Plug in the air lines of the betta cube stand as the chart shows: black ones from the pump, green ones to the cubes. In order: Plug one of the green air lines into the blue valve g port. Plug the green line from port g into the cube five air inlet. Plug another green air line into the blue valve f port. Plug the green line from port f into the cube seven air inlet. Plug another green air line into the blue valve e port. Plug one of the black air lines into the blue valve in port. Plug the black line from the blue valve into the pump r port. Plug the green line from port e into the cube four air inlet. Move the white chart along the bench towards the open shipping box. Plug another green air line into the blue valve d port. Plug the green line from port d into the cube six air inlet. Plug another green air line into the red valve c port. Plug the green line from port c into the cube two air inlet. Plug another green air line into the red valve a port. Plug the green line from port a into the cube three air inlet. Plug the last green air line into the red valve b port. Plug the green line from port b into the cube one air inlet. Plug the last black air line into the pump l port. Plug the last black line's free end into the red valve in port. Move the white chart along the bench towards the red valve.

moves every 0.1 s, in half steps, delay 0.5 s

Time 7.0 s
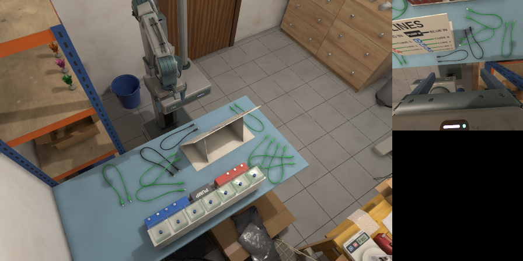C558 R474722427500600500415500448110e446656509

R501500498500498500500e512498503
R504500497497496501500e525494508
R507502495497494501500e538490509
R508506493497492501500e548490507
R508512488497490501500e558490504
R510518485497488501500e564492496
R508526479500488500500e567494486
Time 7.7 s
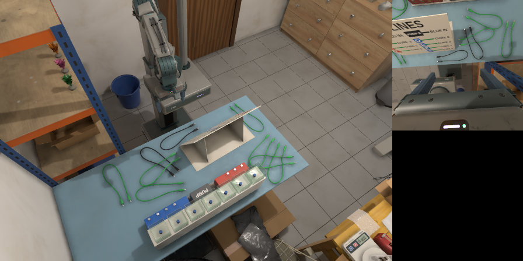C558 R474722426500600500415500447110e448655510

R503534475502490501500e562498477
R499538475502490501500
R498538477503492499500
R496534480503494499500e534504472
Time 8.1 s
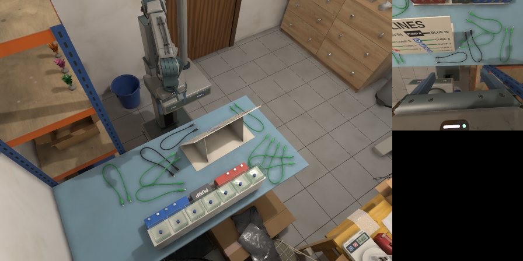C558 R476724424499600498419498441110e460653511

R494526484501496498500
R494518490
R500508496500498500500
hold
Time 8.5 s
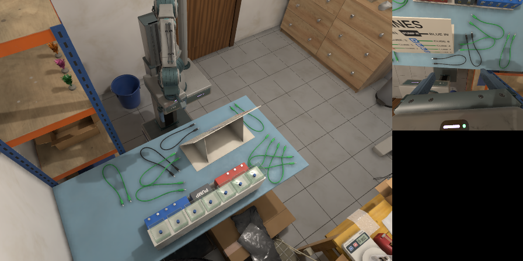C558 R476731420499600499423499436110e469653507

hold
hold
hold
R502524481498490499483
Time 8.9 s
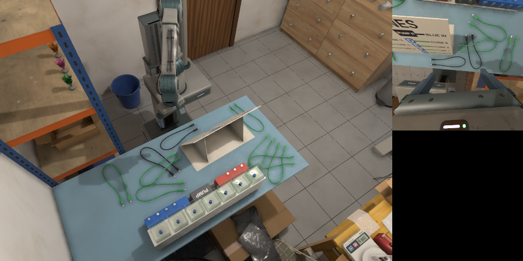C558 R475736417500600500425500434110e475654501

R507552459497480496467
R512578435495470493500
R513588422491464491485
R511592417490462489500
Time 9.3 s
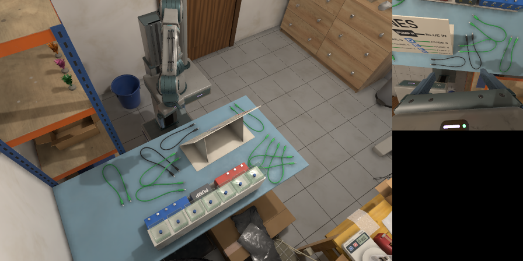C558 R475736417500600500425500433110e475654501

R515592414489462486485
R516594412489462481500
R518592413489462481484
R517590415492462480500
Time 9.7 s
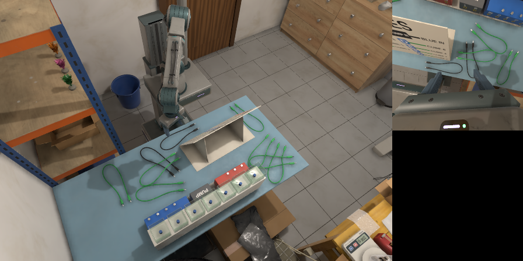C558 R478750405504600497440501420062e485658487

R518590416493462481489e483576396
R518590416494464480500e478586398
R519590418494464480500
R516588426495466482500
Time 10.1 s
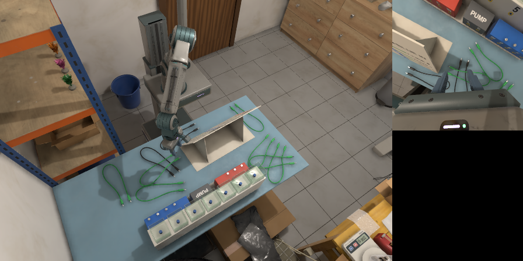C558 R481770387517598494464501407031e488669465

R514584438499470484500
R513574455499478488500
R508562469497486492497
R505540485498494495497
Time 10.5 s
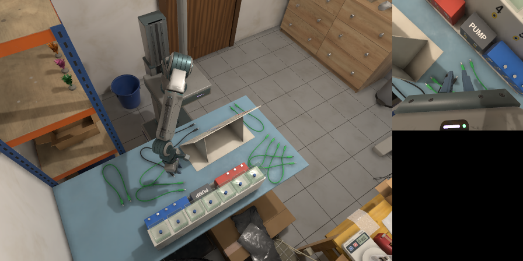C558 R485789370532595498491501400020e483687443

R503524495
R501510498
hold
hold
